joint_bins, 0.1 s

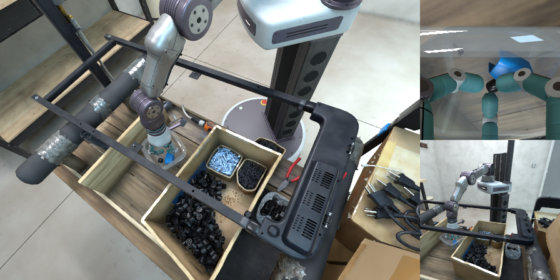R joints -32 94 45 35 -51, 479 260 43, 9 6 -99, 12 99 7, 13, tips 0 -14 111, 11 7 111, -11 6 111. Torso joints 677. Camera 318 612 659, 0 -50 -87, -97 19 -11

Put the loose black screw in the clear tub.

128 119 142 124 128 28 128 128 128 128 128 128 128 128 128 128
